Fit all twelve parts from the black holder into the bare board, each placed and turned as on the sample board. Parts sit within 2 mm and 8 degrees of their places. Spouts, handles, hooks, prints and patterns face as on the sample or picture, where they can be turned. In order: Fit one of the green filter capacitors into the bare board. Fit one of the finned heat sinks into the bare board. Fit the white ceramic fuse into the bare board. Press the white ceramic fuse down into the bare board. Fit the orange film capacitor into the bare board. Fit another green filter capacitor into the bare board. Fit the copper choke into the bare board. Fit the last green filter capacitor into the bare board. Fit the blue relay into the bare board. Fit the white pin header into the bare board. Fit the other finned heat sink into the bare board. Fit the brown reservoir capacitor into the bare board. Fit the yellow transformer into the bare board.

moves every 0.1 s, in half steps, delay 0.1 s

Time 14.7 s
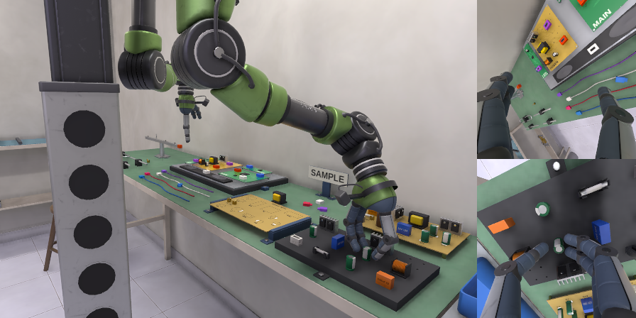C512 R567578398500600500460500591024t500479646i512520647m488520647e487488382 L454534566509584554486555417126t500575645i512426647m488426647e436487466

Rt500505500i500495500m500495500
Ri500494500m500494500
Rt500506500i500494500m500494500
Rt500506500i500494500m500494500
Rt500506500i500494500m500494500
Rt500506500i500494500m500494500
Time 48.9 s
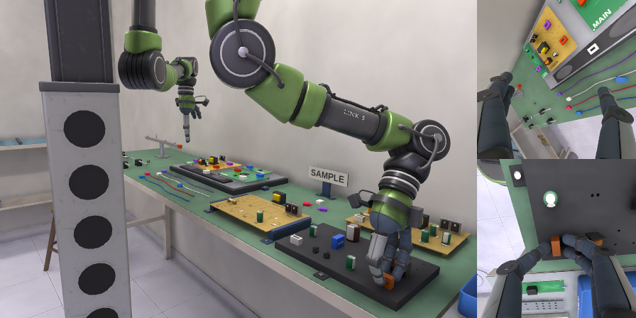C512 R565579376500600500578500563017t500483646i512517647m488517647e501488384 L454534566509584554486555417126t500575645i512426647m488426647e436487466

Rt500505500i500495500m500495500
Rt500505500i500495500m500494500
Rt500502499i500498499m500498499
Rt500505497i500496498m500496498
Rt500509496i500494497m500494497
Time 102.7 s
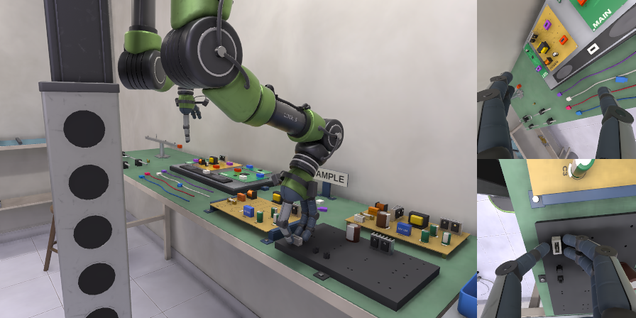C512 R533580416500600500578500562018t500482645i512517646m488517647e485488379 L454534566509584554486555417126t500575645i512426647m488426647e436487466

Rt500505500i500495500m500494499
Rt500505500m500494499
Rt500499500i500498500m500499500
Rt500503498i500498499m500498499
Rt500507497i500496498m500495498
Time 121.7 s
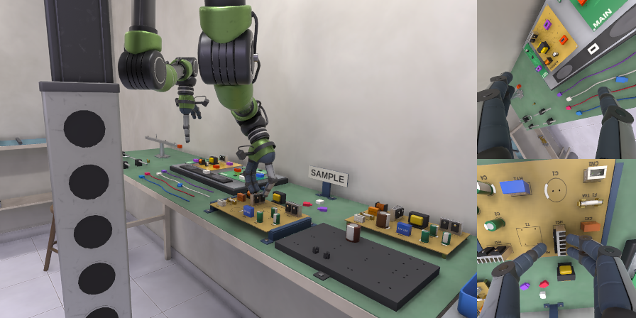C512 R517570474498600502436497577030t500476645i512523646m488523647e494486406 L454534566509584554486555417126t500575645i512426647m488426647e436487466

R588482403499502498500
R591492397
R593496396
R593498396498500497500
R593500396498500497500
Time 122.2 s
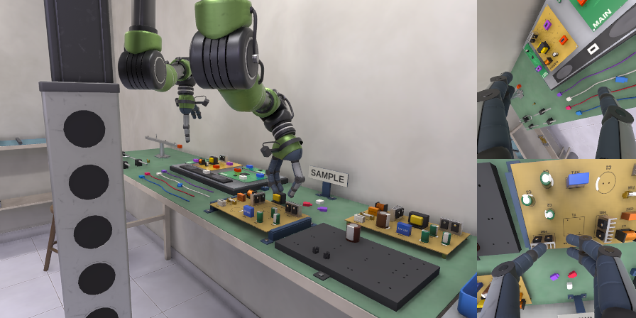C512 R534566456498600502437497577030t500476645i512523646m488523647e494488391 L454534566509584554486555417126t500575645i512426647m488426647e436487466

R593500396
R595500395498502497500
R596500397
R591502400
R585508406
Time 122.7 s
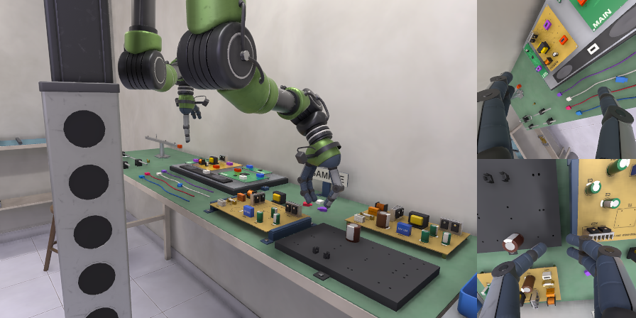C512 R553566436499600501437498578030t500476645i512523646m488523647e491488384 L454534566509584554486555417126t500575645i512426647m488426647e436487466

R570512423
R551518444
R530520466
R514518482
R504512492499500498500
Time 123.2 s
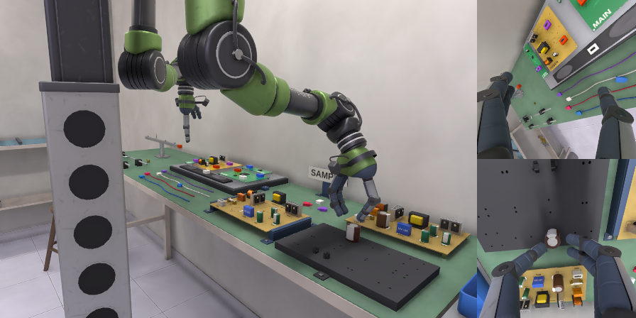C512 R566569422499600501437499578030t500476645i512523646m488523647e491488384 L454534566509584554486555417126t500575645i512426647m488426647e436487466

R500506497
hold
hold
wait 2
R499502498t500497500i500503500m500503500
R499504498
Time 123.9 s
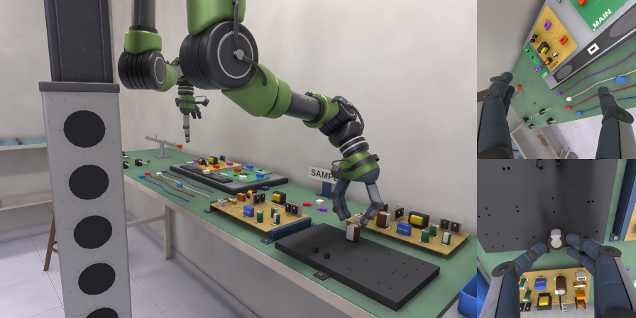C512 R567570421500600500437500578030t500476645i512523646m488523647e491488384 L454534566509584554486555417126t500575645i512426647m488426647e436487466

R502508499500502500500t500497500i500503500
R502512499
R500518497
R499522498
R499522498
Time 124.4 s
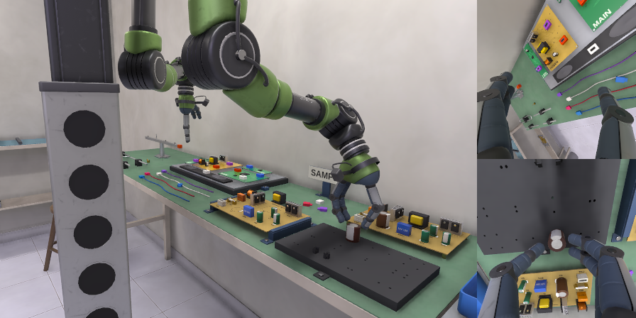C512 R568572421500600500438500578036t500473646i512526646m488526647e492488385 L454534566509584554486555417126t500575645i512426647m488426647e436487466

R500518500
R499512498
R497508500
hold
hold
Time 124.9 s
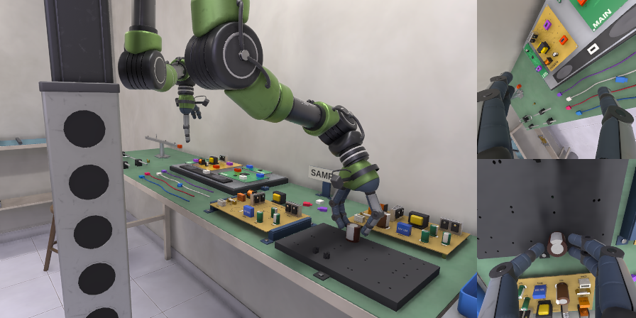C512 R568576421500600500438500579037t500473646i512526646m488526647e493488386 L454534566509584554486555417126t500575645i512426647m488426647e436487466

hold
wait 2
Rt500504500i500496500m500495500
Rt500505500i500495500
Rt500505500m500495500
Rt500505500i500495500m500495500
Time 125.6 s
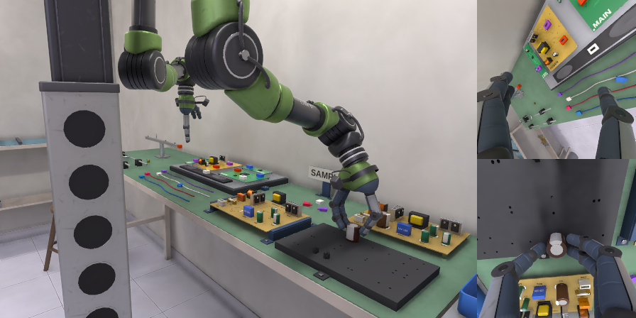C512 R567576421500600500438500578029t500476646i512523646m488522647e493488386 L454534566509584554486555417126t500575645i512426647m488426647e436487466

Rt500505500i500495500m500495500
Rt500501500i500495500m500499500
Rt500502499i500499500m500498499
Rt500508497i500496498m500493498
Rt500515494i500491496m500488496
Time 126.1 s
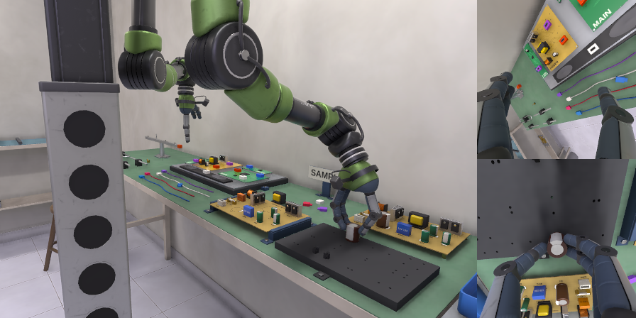C512 R567576421500600500438500578025t500478646i512520647m488520647e493488386 L454534566509584554486555417126t500575645i512426647m488426647e436487466

Rt500518493i500487495m500485495
R499496498
R499488498
R497476500500498500500
R492458503500488500500
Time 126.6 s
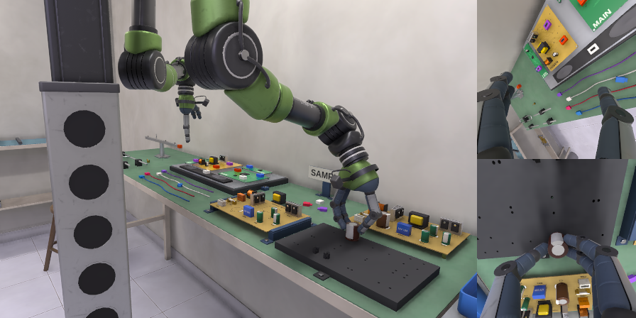C512 R567576421500600500438500578022t500481645i512519646m488520647e493488386 L454534566509584554486555417126t500575645i512426647m488426647e436487466

R483446510500476500500
R465442520500466500500
R448448530500458500500
R433460541500452500500
R426474544500450500500
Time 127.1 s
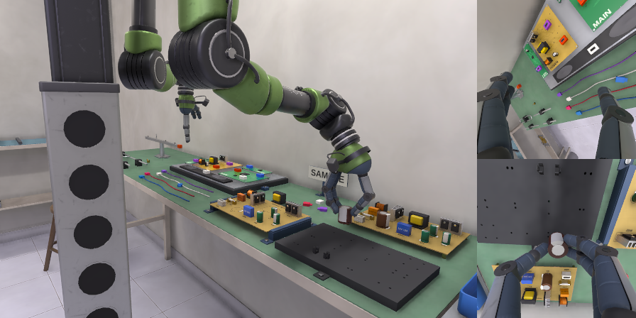C512 R562566425500600500424500565022t500481645i512519646m488520647e488488381 L454534566509584554486555417126t500575645i512426647m488426647e436487466

R421486547500450500500
R419494548501450502500
R420498550501450502500
R420500550501450502500
R419500548501450502500
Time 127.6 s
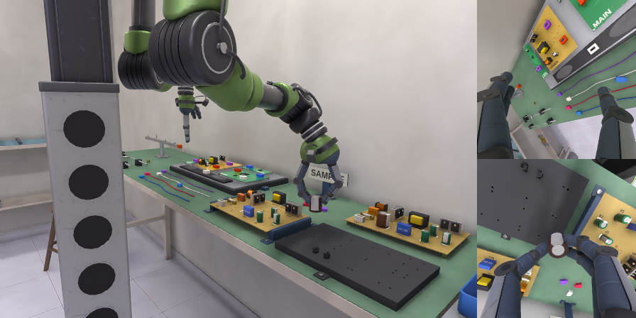C512 R547563434500600499407500536022t500481645i512519646m488520647e483487373 L454534566509584554486555417126t500575645i512426647m488426647e436487466

R419500548501452502500
R419498548501452502500
R417500550501450502500
R419500551501450502500
R419500551501450502500
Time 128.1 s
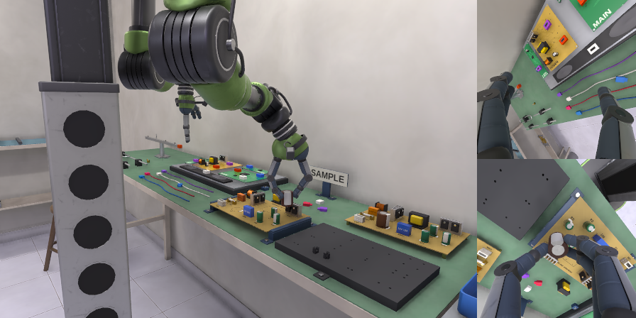C512 R531563444500600499400500502022t500481645i512519646m488520647e484487367 L454534566509584554486555417126t500575645i512426647m488426647e436487466

R420498550501450502500
R420498550501450502500
R420500550501450502500
R420504550500452503500
R420510550500452503500
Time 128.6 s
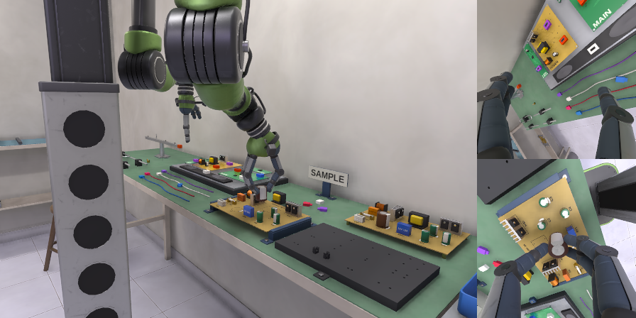C512 R515563455500600499405499468022t500481645i512519646m488520647e488487366 L454534566509584554486555417126t500575645i512426647m488426647e436487466

R423518548500452503500
R435528540501456502500
R449534529501462502500t500515495m500485494
R467536516501474502500
R483532507501484502500
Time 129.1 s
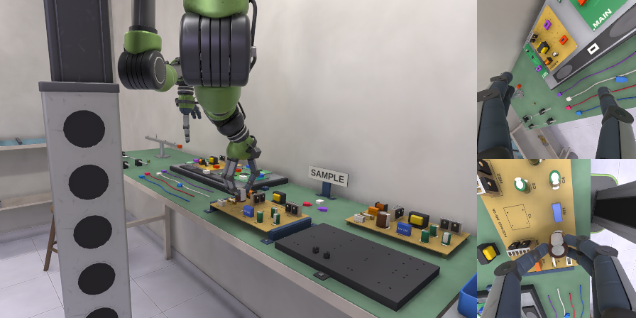C512 R502568463499600498419498441022t500480645i512519646m488520647e491487371 L454534566509584554486555417126t500575645i512426647m488426647e436487466

R492522503
R498514501
hold
hold
R499500498
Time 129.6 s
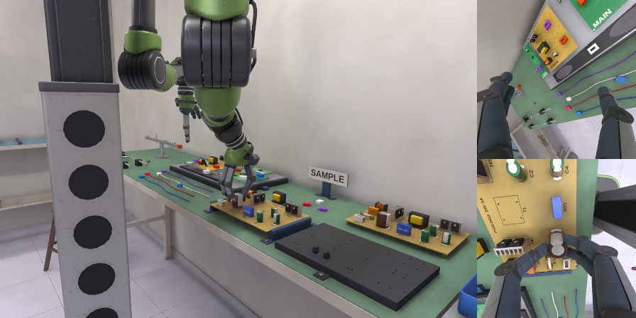C512 R500572464499600499422498438022t500480645i512519646m488519646e491488372 L454534566509584554486555417126t500575645i512426647m488426647e436487466

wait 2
R500502497501502502500
R500504497501504502500
R500506497
R497506500
R498506501
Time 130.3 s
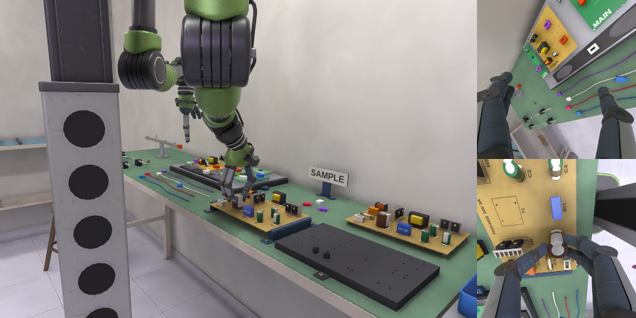C512 R500573464498600499421498439022t500480645i512518646m488519646e491488372 L454534566509584554486555417126t500575645i512426647m488426647e436487466

R499508498
R500514497
R500518497
R500520497
hold
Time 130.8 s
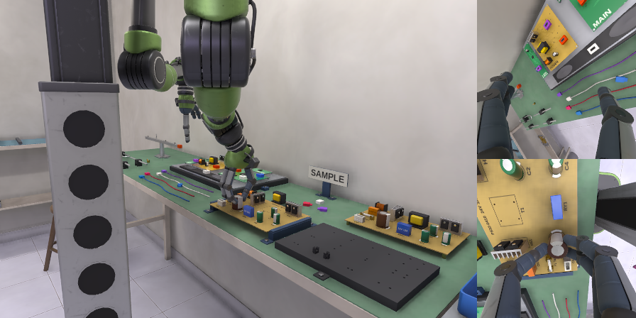C512 R500574464498600499421498439021t500480645i512518645m488519646e491488373 L454534566509584554486555418126t500575645i512426647m488426647e436487466

R499510496
R499500496
R499498496
hold
hold
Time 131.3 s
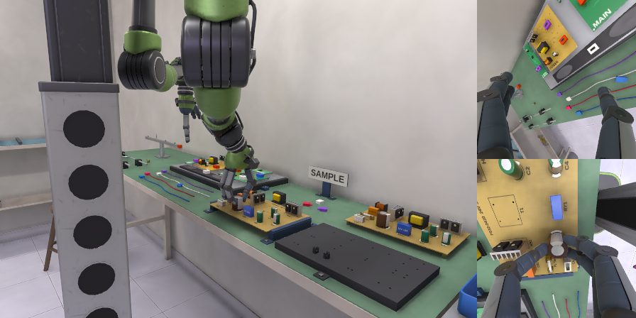C512 R500574464498600499421498439022t500480645i512518646m488519646e491488373 L454534566509584554486555417126t500575645i512426647m488426647e436487466

hold
Rt500512496i500491498m500489497
Rt500504499i500497499m500496499
Rt500499500i500501500m500501500
Rt500498500i500502500m500502500
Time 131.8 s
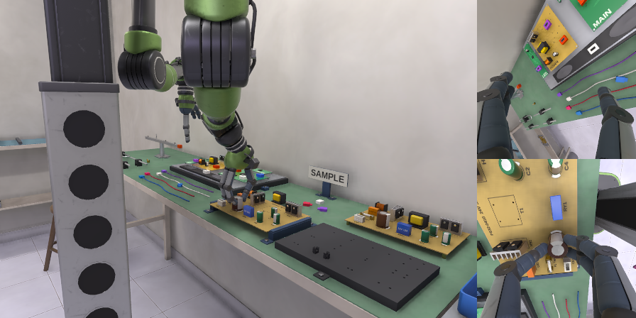C512 R500574464498600499421498439023t500479645i512519646m488520646e491488373 L454534566509584554486555417126t500575645i512426647m488426647e436487466

Rt500497500i500503500m500503500
Rt500496500i500504500m500504500
Rt500491500i500509500m500509500
R500498500t500493500
Rm500505500
hold
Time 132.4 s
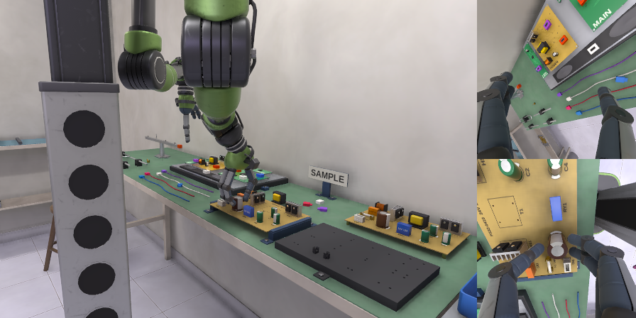C512 R500575464498600499421498439040t500471645i512527646m488528647e491488373 L454534566509584554486555417126t500575645i512426647m488426647e436487466

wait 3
R499498498
R499494498
R500480500
R506464505
R531454527
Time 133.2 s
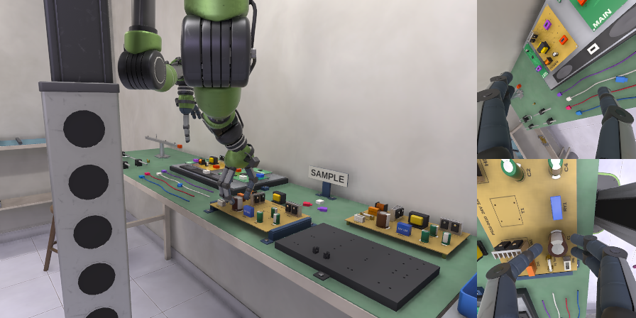C512 R500573464498600499421498439043t500469645i512529646m488530647e491488373 L454534566509584554486555417126t500575645i512426647m488426647e436487466

R559452551
R584464575
R599476589500500497500
R606490596
R609500597502498496500
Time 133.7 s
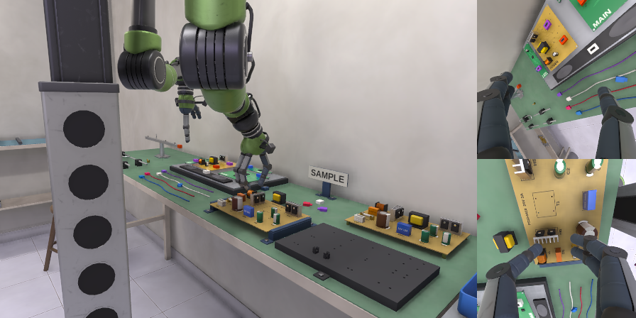C512 R513566476498600499421498439043t500469645i512529646m488530647e491488381 L454534566509584554486555418126t500575645i512426647m488426647e436487466

R604512590
R593526581
R568534557
R543538536500500497500
R519532516
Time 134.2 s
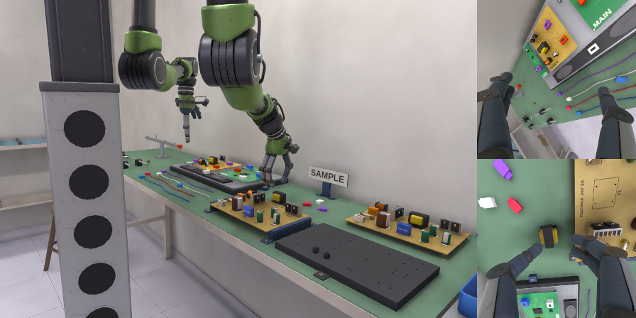C512 R532570493499600499421499438043t500469645i512529646m488530647e496486402 L454534566509584554486555417126t500575645i512426647m488426647e436487466

R506522505
hold
R500504497502500499500
hold
hold
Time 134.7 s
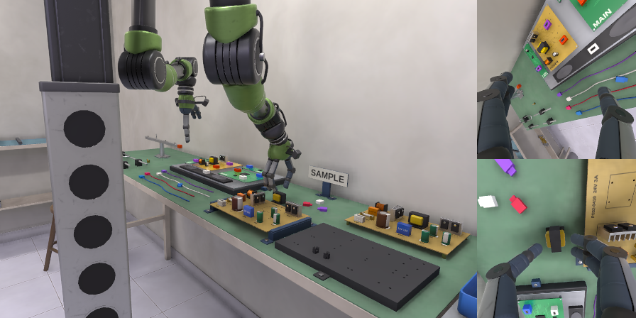C512 R534574494500600500421500438043t500469645i512529646m488530647e497485407 L454534566509584554486555417126t500575645i512426647m488426647e436487466

hold
R499508498
R499518498
R500528497
R500530497
R500526497
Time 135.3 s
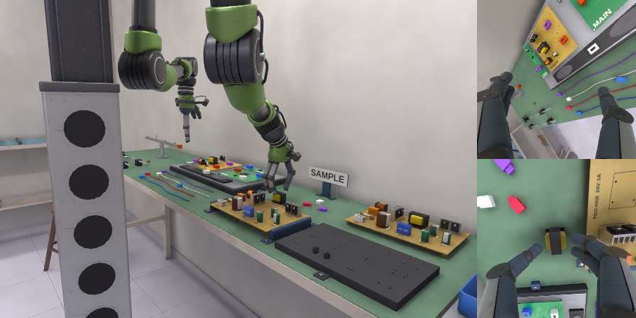C512 R534576494500600500421500438043t500469645i512529646m488530647e498485408 L454534566509584554486555417126t500575645i512426647m488426647e436487466

R499522498
R499514498
R499508498
R500504497
hold
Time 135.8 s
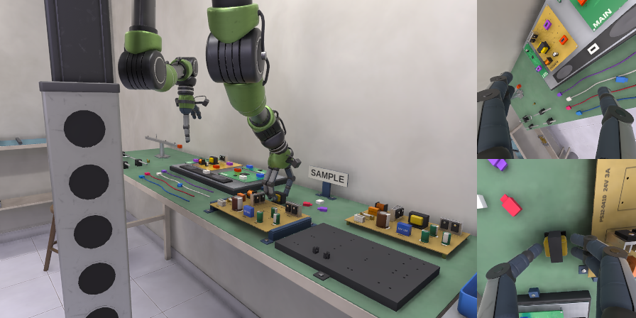C512 R534580494500600500421500438043t500469645i512529646m488530647e498484410 L454534566509584554486555417126t500575645i512426647m488426647e436487466

R500500497500502500500
hold
hold
hold
Rt500504500i500496500m500495500
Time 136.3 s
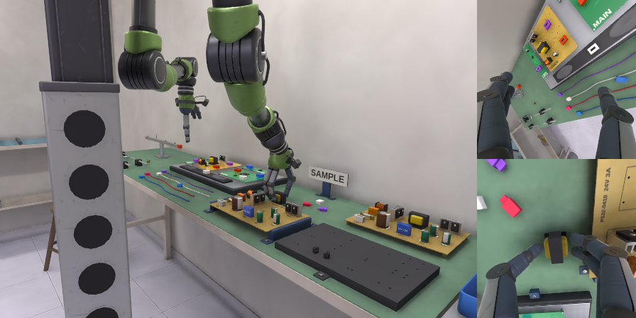C512 R534581494500600500421500439043t500469645i512529646m488530647e499484410 L454534566509584554486555417126t500575645i512426647m488426647e436487466

hold
Rt500504500m500495500
Rt500504500i500496500m500495500
Rt500504500i500496500m500495500
Rt500499500m500495500
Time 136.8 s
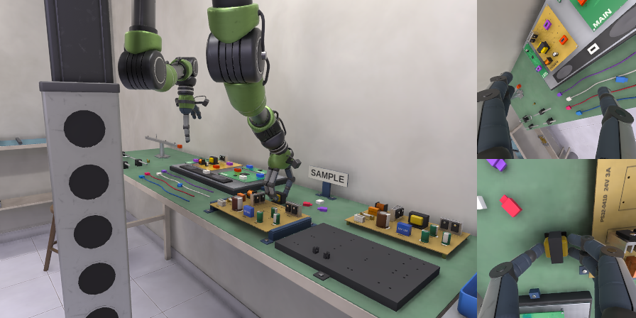C512 R534581494500600500421500439033t500474645i512525646m488524647e499484410 L454534566509584554486555417126t500575645i512426647m488426647e436487466

Rt500501500i500501500m500499500
Rt500504499i500499500m500497499
Rt500509498i500496499m500496498
Rt500510497i500494499m500494498
R499492498
R499482498t500508498m500492498
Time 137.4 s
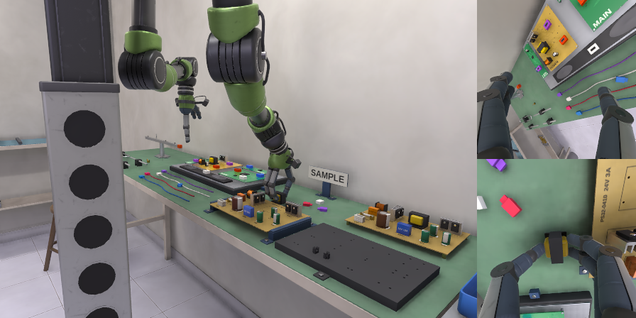C512 R534581494500600500421500439031t500476645i512524646m488523647e499484410 L454534566509584554486555417126t500575645i512426647m488426647e436487466

R497460492i500494498
R493434480
R485420454500498500500
R473420421
R462442392
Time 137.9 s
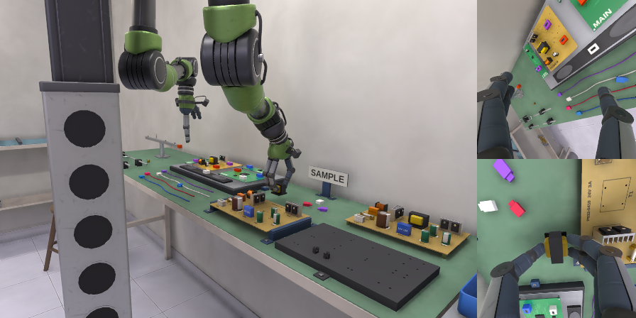C512 R533571491500600500421500439031t500475645i512523646m488523647e497486404 L454534566509584554486555417126t500575645i512426647m488426647e436487466

R455470372500498500500
R456500374
R462528389
R472540419
R483542453
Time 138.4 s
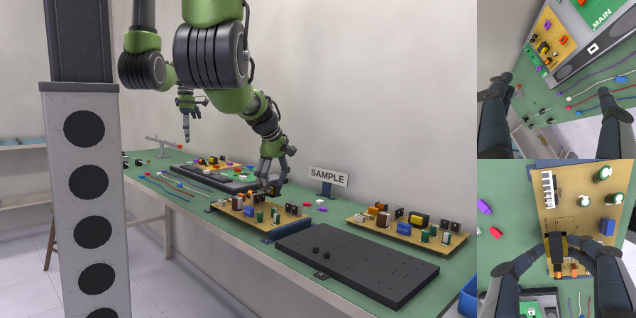C512 R525568468500600500422500438031t500475645i512523646m488523647e489488379 L454534566509584554486555418126t500575645i512426647m488426647e436487466

R492532479
R496522491
R498512497
hold
hold
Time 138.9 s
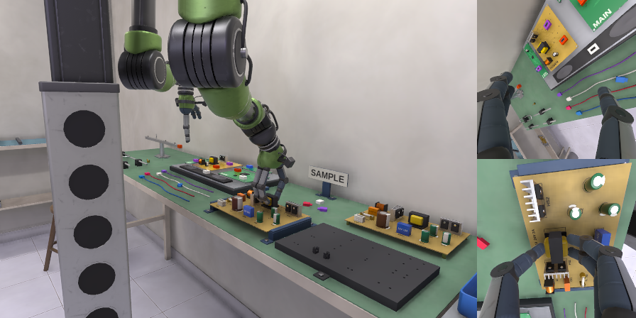C512 R524574464500600500422500438031t500475645i512523646m488523647e488488375 L454534566509584554486555417126t500575645i512426647m488426647e436487466

hold
R502500499500498500500
R502502499497496500500
R500504500
R498506501
R497506500
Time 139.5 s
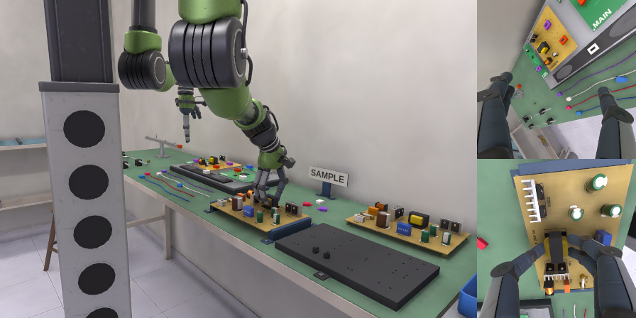C512 R524574464500600499423499437031t500475645i512523646m488523647e489488376 L454534566509584554486555417126t500575645i512426647m488426647e436487466

R497506500
R499506498
R500506497
hold
hold
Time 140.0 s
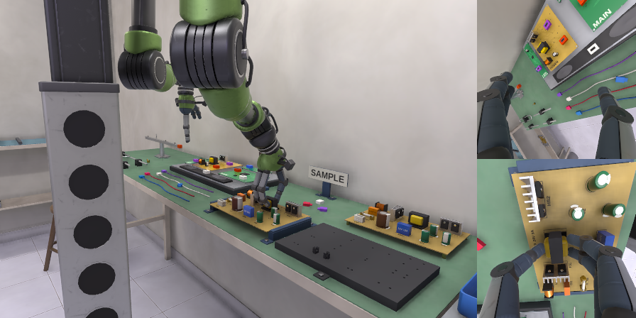C512 R524576464500600498423499436031t500475645i512523646m488523647e489488376 L454534566509584554486555417126t500575645i512426647m488426647e436487466

hold
Rt500506499i500496499m500494499
Rt500502500i500498500m500498500
Rt500499500i500501500m500501500
Rt500498500i500502500m500502500
Rt500497500i500504500m500503500
Rt500496500i500505500m500504500
Rt500493500i500507500m500508500
Ri500506500
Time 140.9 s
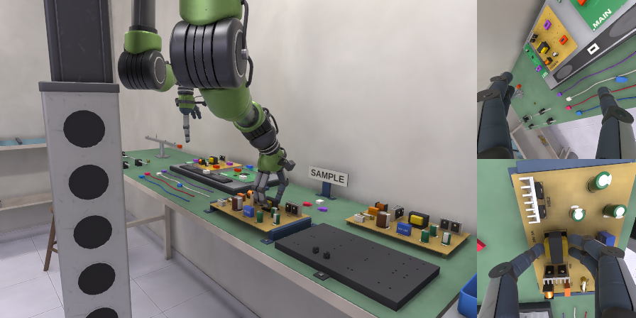C512 R524576464500600498423499436038t500472645i512527646m488526647e489488376 L454534566509584554486555417126t500575645i512426647m488426647e436487466

hold
Rt500498500
hold
R499498498
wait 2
R499494498
R499480498
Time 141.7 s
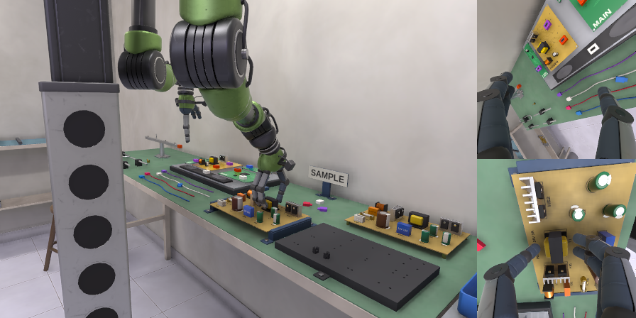C512 R524576464500600498423499436050t500466645i512533646m488533647e489488376 L454534566509584554486555417126t500575645i512426647m488426647e436487466

R499462498499498498500
R497432500498494497500
R496404501494488495500
R494380502493484493500
R491368501490482493500
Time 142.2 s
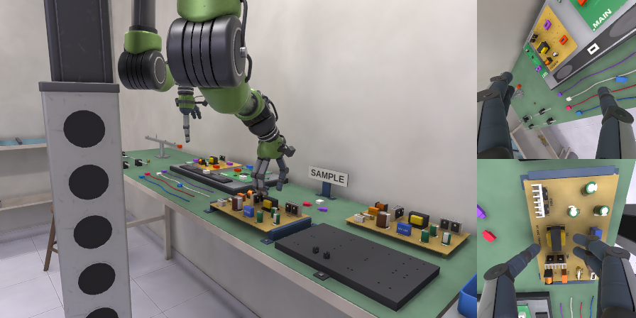C512 R524565464502600497425500434050t500466645i512533646m488533647e488488374 L454534566509584554486555417126t500575645i512426647m488426647e436487466

R485362503490480493500
R477364506489480491500
R461374514490480490500
R442390519490480490500
R427428525491482491500
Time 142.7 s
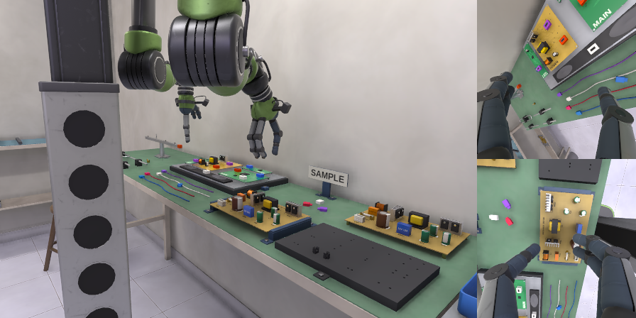C512 R520538466509599491435499424050t500466645i512533646m488533647e489488372 L454534566509584554486555417126t500575645i512426647m488426647e436487466

R421464527493484493500
R432492522
R450502516496494498500
R471502508
R487500502
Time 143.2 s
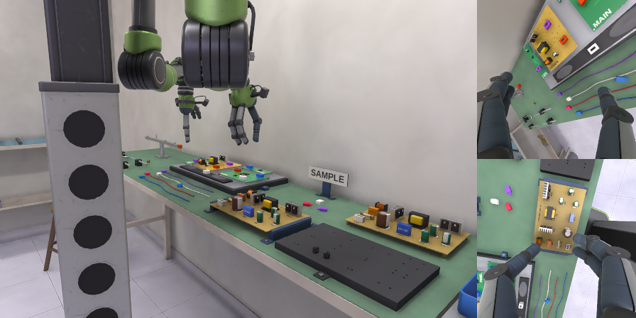C512 R507532470515598488442499419050t500466645i512533646m488533647e491488377 L454534566509584554486555417126t500575645i512426647m488426647e436487466

hold
hold
hold
hold
hold
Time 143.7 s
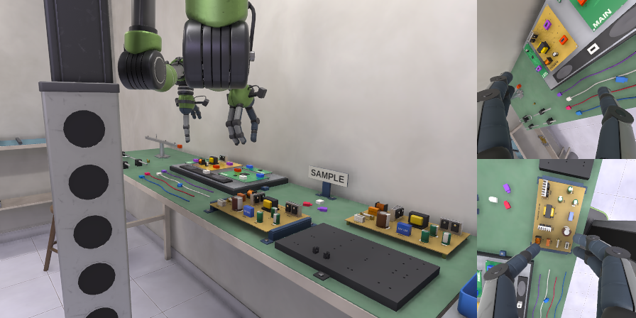C512 R506532471514598488442498419050t500466645i512533646m488533647e491488378 L454534566509584554486555417126t500575645i512426647m488426647e436487466

hold
hold
hold
hold
hold
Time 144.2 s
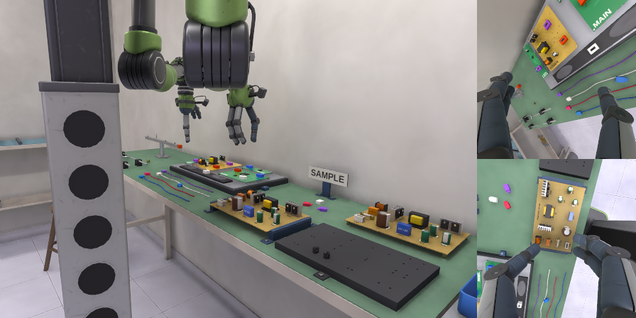C512 R506532471514598488442498419050t500466645i512533646m488533647e491488378 L454534566509584554486555417126t500575645i512426647m488426647e436487466

done
